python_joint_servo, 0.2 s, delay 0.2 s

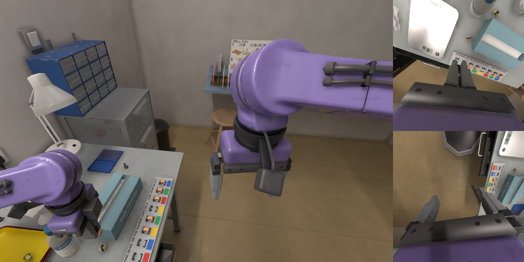R joints 152 39 67 116 -5 -109 102, 341 -108 375, 0 0 -100, 0 100 0, 94. L joints 146 64 43 134 -41 -96 -4, 367 233 204, 0 0 -100, 100 -1 0, 9. Torso joints 688. Base. Camera 137 -7 669, 80 -6 -60, -7 -100 0
right.servo_j([2.661, 0.685, 1.169, 2.033, -0.091, -1.900, 1.778])
right.gripper.move(0.094)
left.servo_j([2.555, 1.125, 0.746, 2.332, -0.722, -1.676, -0.062])
left.gripper.move(0.009)
torso.move(0.688)
base.move(0.000, 0.000, 0.000)

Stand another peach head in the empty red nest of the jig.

right.servo_j([2.659, 0.681, 1.169, 2.030, -0.091, -1.900, 1.777])
left.servo_j([2.556, 1.130, 0.744, 2.331, -0.722, -1.679, -0.065])
left.gripper.move(0.007)
base.move(-0.020, 0.001, -0.145)
